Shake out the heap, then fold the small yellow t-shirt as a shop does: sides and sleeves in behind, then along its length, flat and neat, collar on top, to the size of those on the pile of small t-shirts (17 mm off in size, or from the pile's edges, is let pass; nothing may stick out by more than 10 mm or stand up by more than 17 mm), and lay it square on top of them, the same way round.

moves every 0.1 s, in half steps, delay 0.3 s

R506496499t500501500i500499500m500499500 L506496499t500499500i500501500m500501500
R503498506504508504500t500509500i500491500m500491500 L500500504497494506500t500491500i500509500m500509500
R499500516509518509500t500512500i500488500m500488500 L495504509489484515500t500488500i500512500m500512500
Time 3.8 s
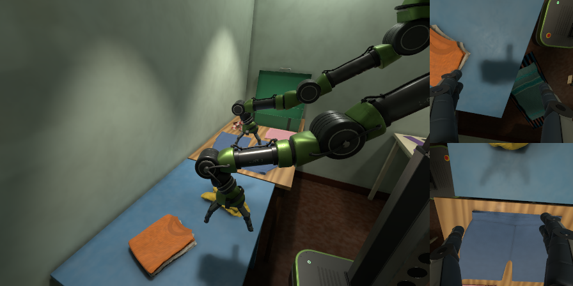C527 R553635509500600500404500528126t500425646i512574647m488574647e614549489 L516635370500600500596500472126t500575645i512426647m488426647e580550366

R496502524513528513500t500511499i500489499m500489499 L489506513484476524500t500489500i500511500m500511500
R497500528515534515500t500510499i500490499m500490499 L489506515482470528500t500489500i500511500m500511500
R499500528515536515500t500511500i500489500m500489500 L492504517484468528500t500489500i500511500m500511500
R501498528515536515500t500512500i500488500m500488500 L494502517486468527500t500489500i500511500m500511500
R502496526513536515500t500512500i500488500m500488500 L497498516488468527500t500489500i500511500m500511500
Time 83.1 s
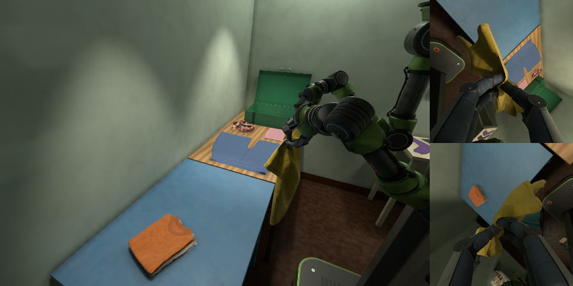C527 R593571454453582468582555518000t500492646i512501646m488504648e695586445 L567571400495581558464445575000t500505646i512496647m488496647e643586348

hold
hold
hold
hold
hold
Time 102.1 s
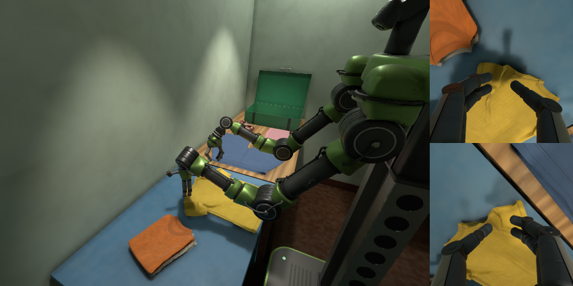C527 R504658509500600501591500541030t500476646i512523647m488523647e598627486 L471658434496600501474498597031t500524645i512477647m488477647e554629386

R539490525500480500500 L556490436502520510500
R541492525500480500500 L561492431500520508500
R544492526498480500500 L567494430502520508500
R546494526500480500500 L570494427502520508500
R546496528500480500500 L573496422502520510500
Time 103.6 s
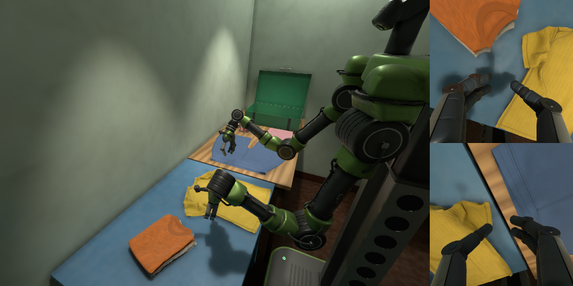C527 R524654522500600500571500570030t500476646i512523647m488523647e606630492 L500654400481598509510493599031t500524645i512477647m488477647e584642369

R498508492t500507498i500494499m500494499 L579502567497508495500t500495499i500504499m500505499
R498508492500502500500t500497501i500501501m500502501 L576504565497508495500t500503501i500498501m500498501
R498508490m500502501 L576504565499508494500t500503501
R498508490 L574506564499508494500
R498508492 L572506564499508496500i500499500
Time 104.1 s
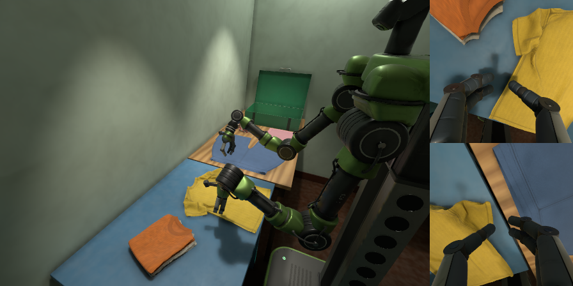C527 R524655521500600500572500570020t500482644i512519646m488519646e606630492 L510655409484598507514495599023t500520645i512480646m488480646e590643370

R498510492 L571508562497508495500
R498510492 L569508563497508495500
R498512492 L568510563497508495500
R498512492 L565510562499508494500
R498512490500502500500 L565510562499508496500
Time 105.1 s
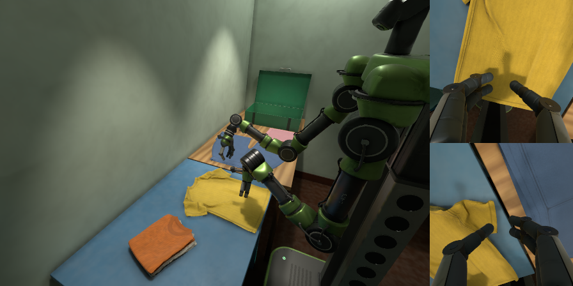C527 R522660517501600500573499569025t500478645i512520647m488521647e607631490 L541659438491600503525499597028t500523646i512478647m488478647e599644369

R498514490 L567518576499510496500
R497516488 L567518576499510496500
R497516488 L564518573499508496500
R498518490 L560520567499508496500
R498518490 L552522561499508496500
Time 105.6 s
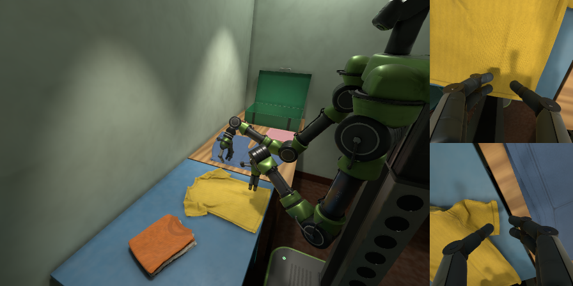C527 R521663515501600500573499569025t500478645i512520647m488521647e607632489 L556662454495600502533500594028t500523646i512478647m488478647e598644372

R498520492 L544524553499510494500
R498520492 L533524541499510494500
R499522494 L524524531499510496500
R501522496 L517526518
R501524496 L511526510
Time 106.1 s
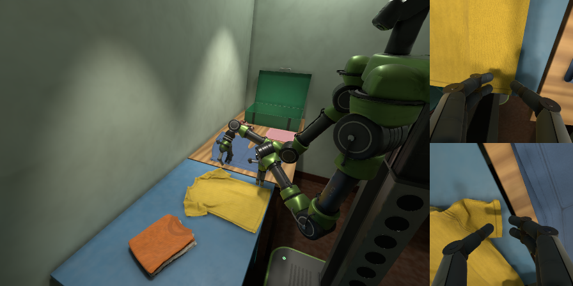C527 R520668513501600500573499569025t500478645i512520647m488521647e608632487 L568667468498600500539501592028t500523646i512478647m488478647e596643379

R501526498 L507528504
R501530498 L505530503
R500532498 L502532501
R500532498 L502532501
R501520498 L502522500
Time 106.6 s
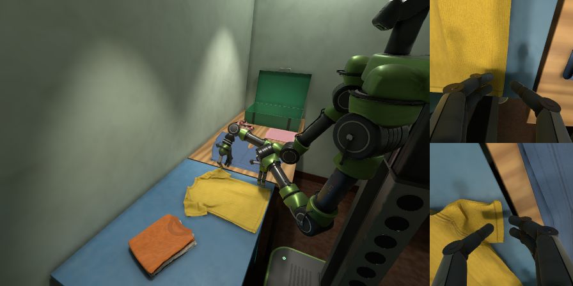C527 R520673513501600500573499569025t500478645i512520647m488521647e609633487 L572673473500600499543501590028t500523646i512478647m488478647e596642381

hold
hold
hold
hold
hold
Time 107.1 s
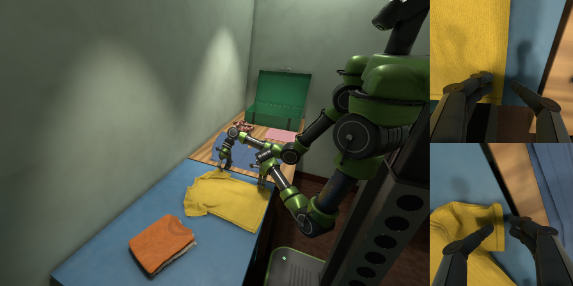C527 R520679513501600500573499569025t500478645i512520647m488521647e609633486 L572679474500600499543501590028t500523646i512478647m488478647e596643380

R500498498
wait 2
R500500498
R501502498 L502502500
R501504498 L502504500
R502506500 L502506500
R502506500 L501506498
R502506500 L501506498
hold
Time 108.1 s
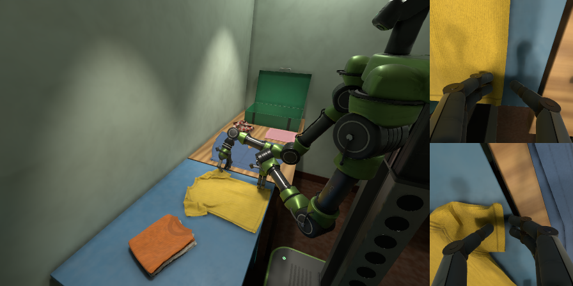C527 R520680512500600500573499569025t500478645i512520647m488521647e609633486 L572680474500600500543501590028t500523646i512478647m488478647e596643380

L500504498500500498500
Lm500499500
R501502498500500500500t500499501
L502502500m500499500
hold
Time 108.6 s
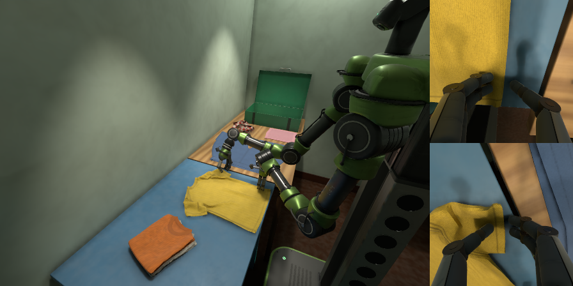C527 R520680512500600500573500569025t500479645i512520647m488521647e609633486 L572680474500600500543500590028t500523646i512478646m488479647e596643380

Rt500505500i500495500m500495500 Lt500494500i500504500m500504500
hold
R502504500t500505500i500495500m500495500 Lm500504500
Rt500505500i500495500m500495500 Lt500494499i500504500m500504500
Rt500505500i500495500m500495500 Lt500494500i500504501m500504501
Rt500504500i500495500m500495500 Lt500495500m500504500
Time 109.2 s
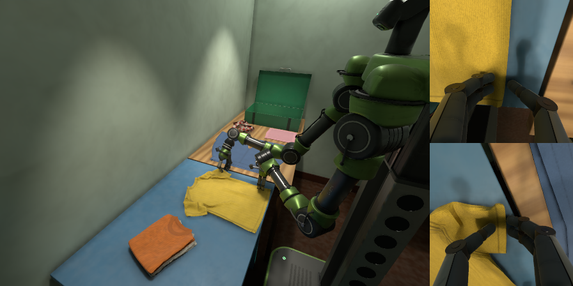C527 R520680512500600500573500569017t500482645i512517647m488517647e610633486 L572680474500600499543501590020t500518646i512481646m488481646e596643380

Rt500504500i500494500m500495500 Lt500495500i500504500m500505500
Rt500504500i500494500m500495500 Lt500495500i500505500m500505500
R502504500t500504501i500494500m500495500 Lt500495500i500505500m500505500
Rt500504501i500494500m500494500 Lt500495500i500505500m500505500
Rt500504500i500494499m500494499 L501504498t500495500i500505500m500505500
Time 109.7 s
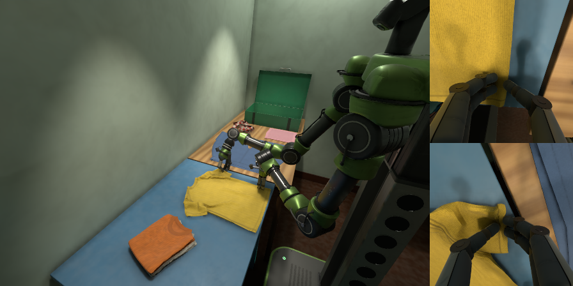C527 R519680512500600500573500569004t500489645i512510647m488510647e609633486 L572680474500600499543500590008t500511645i512486647m488487647e596643380

Rt500501500i500494499m500494500 Lt500494500i500505500m500505500
Rt500506497i500494497m500495498 Li500505500m500506500
Rt500517491i500486493m500487493 L502506500i500506500m500506500
Rt500526484i500479488m500480488 L502506500t500498499i500506499m500502499
Rt500528483i500477487m500478487 Li500507499
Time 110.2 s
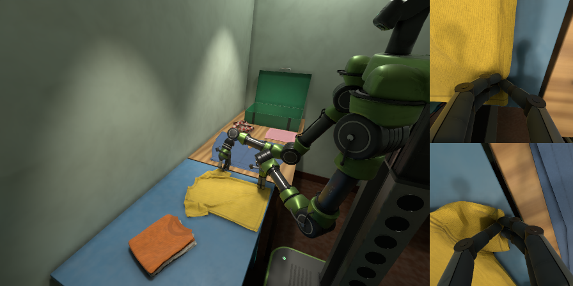C527 R519680512500600500573500569000t500491646i512505648m488505648e609633486 L572680474500600500543500590000t500505647i512491647m488491647e596643380

L502504500t500490496i500506497m500508497
Rm500479488 Lt500480489i500513493m500516493
R504504499 Lt500472482i500520489m500523489
Lt500471480i500521488m500525487
L504506499t500473482
hold
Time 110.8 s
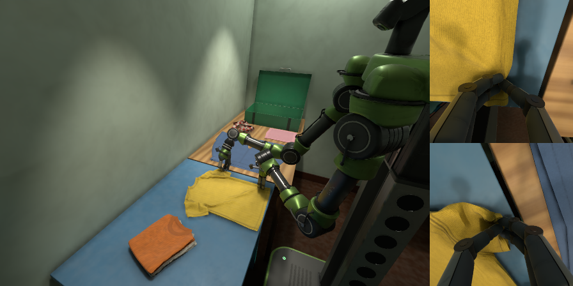C527 R519681512500600500573500569000t500494644i512503647m488503646e609633486 L572680474500600499543500590000t500504646i512495647m488492647e596643380

R502506500
hold
L501504498
R504504499
L501506498500500500500
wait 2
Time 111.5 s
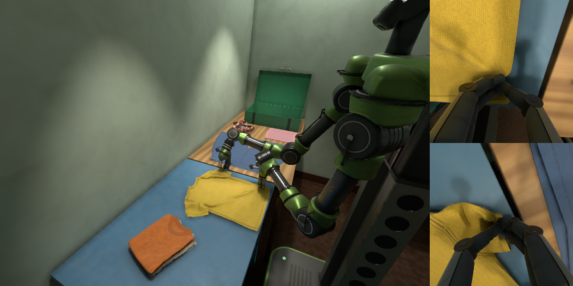C527 R519681512500600500573500569000t500494644i512503647m488503646e609633486 L572681474500600500543500590000t500498643i512498645m488496646e596643380

R502506500 Lt500477485
L502504500
hold
hold
R502504500 L501506498
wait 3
R504496499 L501500498
R504488499 L501496498
R504480499500498500500 L501490498
R501474498 L501486498
R501470498500498500500 L501482498t500479485
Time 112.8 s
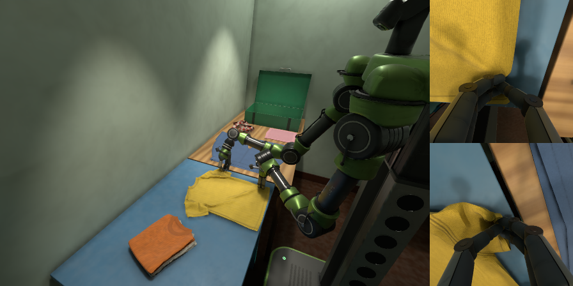C527 R520681512500600500573500569000t500494644i512503647m488503646e609633486 L572680474500600500543500590000t500498643i512498645m488496646e596643380

R501470496500498498500 L501480496
R500470494501496498500 L500480494504500499500
R498468490503496497500 L498482492506500499500m500519489
R495466487505494497500 L497482488508500498500
R491464482507494496500 L495482487507500496500
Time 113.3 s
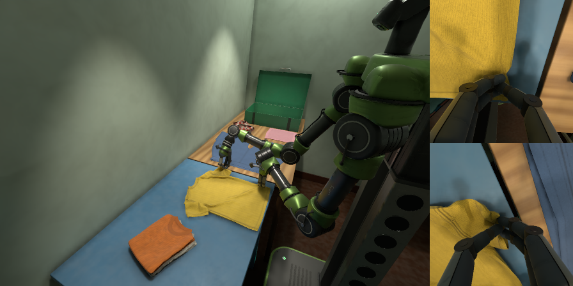C527 R520675512501600500572500570000t500494644i512503647m488503646e609633486 L572677473500600500543500590000t500497643i512498645m488497646e596643380

R488464478507494496500 L494480483505500497500t500508503i500497502m500498501
R490466476507494496500 L494480483505500497500
R494476483 Lt500505501i500499500m500501500
R497486488 Lt500501499i500501499m500502499
L501498498t500500499m500503499
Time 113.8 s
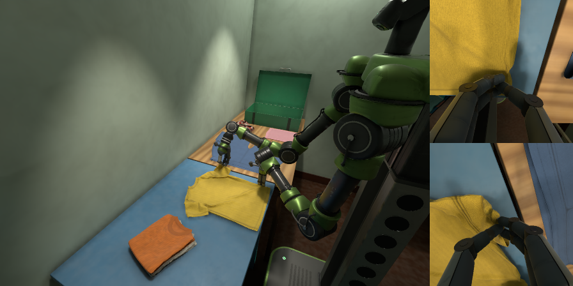C527 R518668509503600505569495573000t500494644i512503647m488503646e606632486 L571673471503600505543495590000t500500644i512497646m488496646e597643377

hold
Lt500502501i500499501m500500499
Li500498501
Lm500499500
Lt500502500i500498500
L502500500t500503500
L505504503t500507501i500494501m500496500
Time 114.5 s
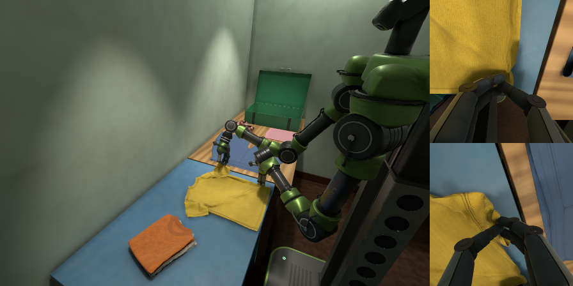C527 R517665508504600506567493574000t500494644i512503647m488503646e604631485 L570672470503600506543493590000t500502643i512497646m488496646e597643376

L510508506497500503500t500516502i500485502m500487501
L512512507495500503500t500522502i500480502m500481501
L510512508495500503500t500517501i500484501m500484501
L508512506495500503500
L507512504495500503500t500503501i500496500m500496500
L504512501i500499500
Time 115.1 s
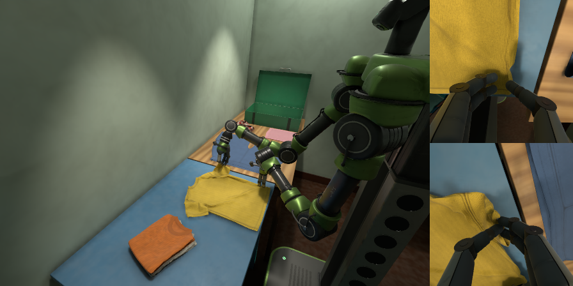C527 R517666508504600506567493574000t500494644i512503647m488503646e604631485 L572674471502600504543496590020t500519645i512482647m488483647e597643377

L502512500t500499500
L502512500t500499500i500501500m500501500
L501514498
L501514498t500499500
L501514498t500499500i500501499
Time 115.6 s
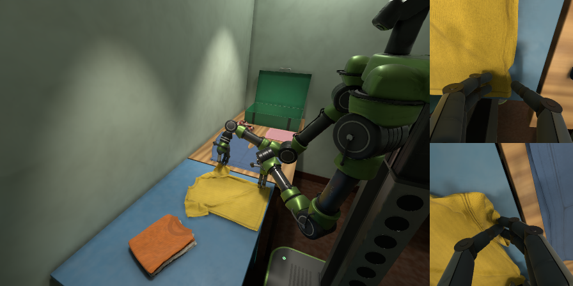C527 R517666508504600506567493574000t500494644i512503647m488503646e604631485 L573677472500600501543499590031t500525645i512476647m488477647e597643378

hold
hold
hold
hold
L502500500
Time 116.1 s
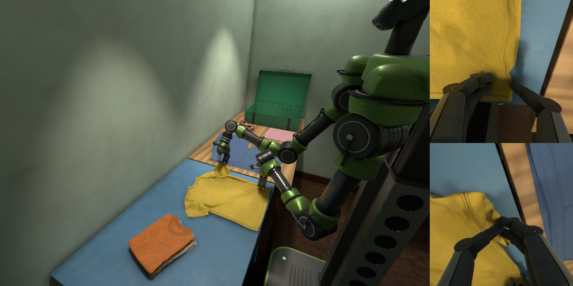C527 R517666508504600506567493574000t500494644i512503647m488503646e604631485 L573679472500600501543499590029t500523645i512478646m488478647e597643378

L502502500
L502506500
L501506498
L501506498
L501506498
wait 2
Lt500497500i500502501m500503500
L499504496t500495500i500504500m500505500
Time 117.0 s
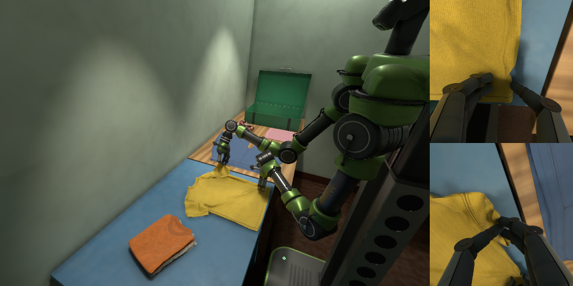C527 R517665507504600506567493574000t500494644i512503647m488503646e604631485 L573680472500600501543499590028t500523645i512478646m488478647e597643377

L498504492500500500500
L498504490t500495500i500505500m500505500
L498504490t500495500m500504500
L498504490t500495500i500504500m500504500
L497504488t500495500i500504501m500504501
L497504488t500495500i500503501m500503501
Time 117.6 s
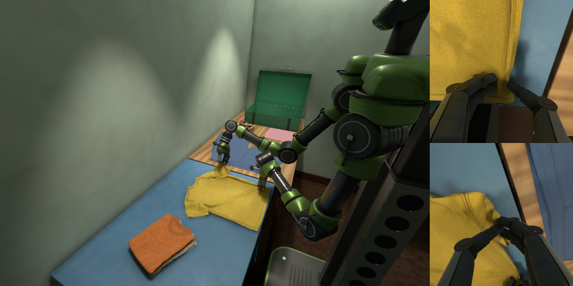C527 R517666507504600506567493574000t500494644i512503647m488503646e604631485 L572680471500600500543500590017t500518645i512483646m488484646e597643377

L497504488t500495500i500503501m500503501
Lt500495500i500504501m500504501
Lt500495500i500504501m500504501
Lt500495500i500504501m500504501
L501506496t500494499i500505500m500505500
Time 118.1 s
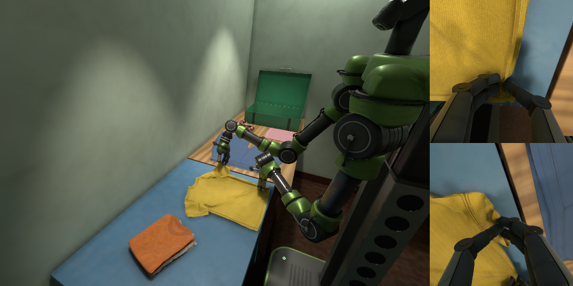C527 R517666508504600506567493574000t500494644i512503647m488503646e604631485 L571681469500600501543499590003t500510646i512490646m488491646e598643376

Lt500498499i500506500m500506500
L501506498t500496498i500502499m500502499
Lt500486494i500509496m500509496
Lt500476487i500517491m500516491
Lt500469480i500523487m500522487
Lt500470481m500522488
hold
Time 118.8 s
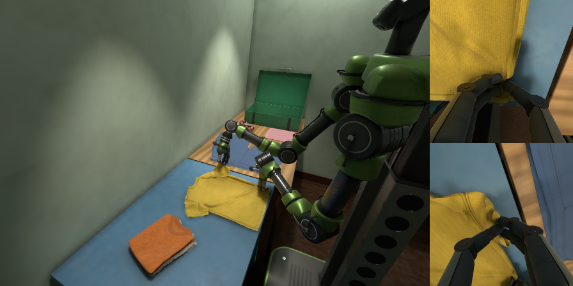C527 R517666507504600506567493574000t500494644i512503647m488503646e604631485 L571680469500600501543499590000t500510647i512493647m488494647e598643375

Lt500472482i500522488
R498492492502498500500 L501500496
R495486487 L499494496502500500500
R491480480504496499500 L499488494503500497500
R490480478504494499500 L499484494505500497500
R490482476504494499500 L500484492
R490484476504494499500 L500484492506500499500
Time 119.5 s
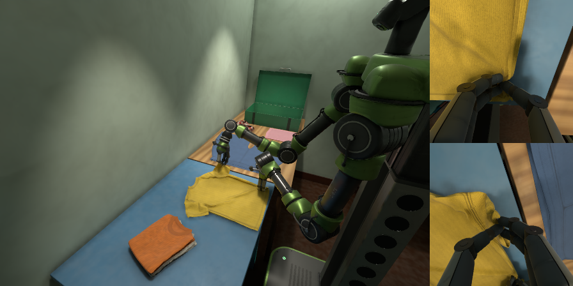C527 R517664506504600507567492574000t500494644i512503646m488503646e604631485 L571680469500600501543499590000t500506645i512494646m488496646e598643375

R489484474504494499500 L498486492
R489484472504494499500 L498486490505500497500
R488486470505494497500 L498486490505500497500
R488488468505492497500 L497486488507500496500
R487490466505492497500 L494486485508500498500
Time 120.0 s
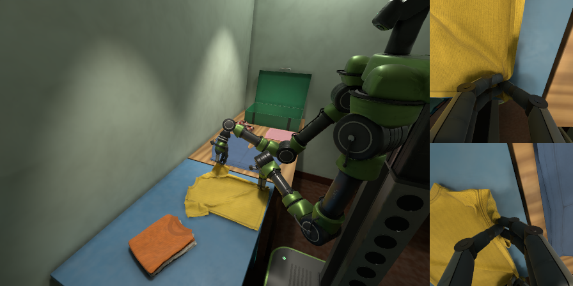C527 R514661502504599510564490576000t500494644i512503646m488503646e601629483 L571677468502600505543495590000t500506645i512494646m488496646e598643373

R485490467505492497500 L494486483507500496500
R485490465505492497500 L494486483507500496500
R485490465505492497500 L493488481507500496500
R485494465505492495500 L493490481508500498500
R485496465507492494500 L493494481507500496500
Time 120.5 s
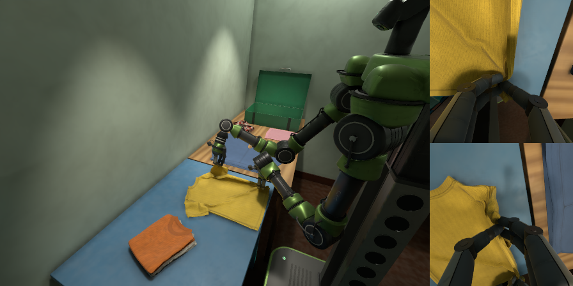C527 R511658495507599514558485580000t500494644i512503646m488503646e598628480 L569674465505599510543489590000t500506645i512494646m488496646e599644371

R484498463507490494500 L494496483507500496500
R484502463507490496500 L494498483509500496500
R484506463507490494500 L494500483509500496500
R484508463507490494500 L494500483511500495500
R484512463509490494500 L494502483511500495500
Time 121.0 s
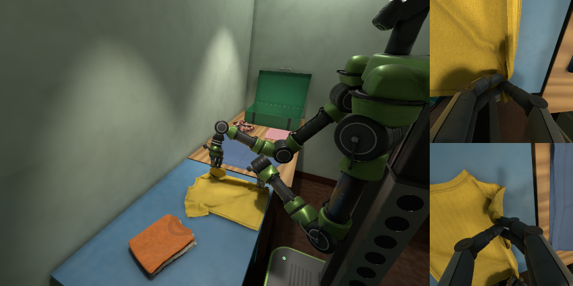C527 R507658487509598520552478583000t500494644i512503646m488503646e593625477 L567672461508598516542482589000t500506645i512494646m488496646e601644367

R486516462509490494500 L494502483509500496500
R484516463509490494500 L494502485509500496500
R485518465507490494500 L494502485509500496500
R486520468507490494500 L497504486509500496500
R488522468507492494500 L497506486509500496500
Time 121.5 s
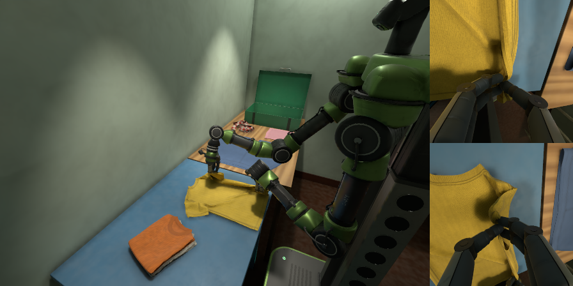C527 R503660479513596526545471585000t500495644i512503646m488503646e588622472 L566672458512596524542473587000t500506645i512494646m488496646e604644363

R488524468507492494500 L497508486510500498500
R488528468505492495500 L497510486510500498500
R489530472505490495500 L497510488509500496500
R491532473505490495500 L496510491509500496500
R490530478507490494500 L496510493509500496500
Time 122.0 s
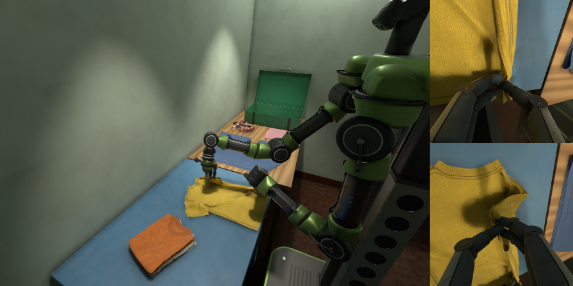C527 R500665472515593532537464586000t500495644i512503646m488503646e584618468 L565674455515594531541466585000t500506645i512494646m488496646e607643361

R493528479507492494500 L498510492509500496500
R494524483505492495500 L498510492507500496500
R497520486505492495500 L500510494506500499500
R498518490503494495500 L501508496506500499500
R498516490503494497500 L501508496
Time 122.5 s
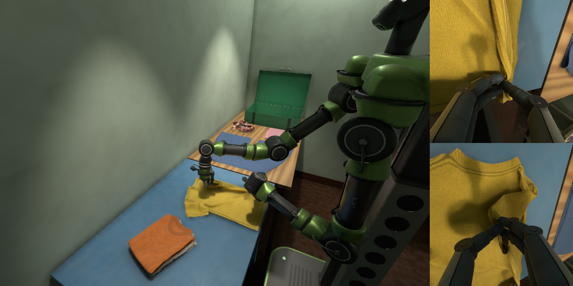C527 R497672467518591537530459586000t500495644i512502646m488503646e579614464 L564676453518591537539459582000t500506645i512494646m488496646e609643359

R500516492503496497500 L499506496505500497500
R500514494503496497500 L500506498
R501508498503496497500
R502504500 L502502500502500500500
hold
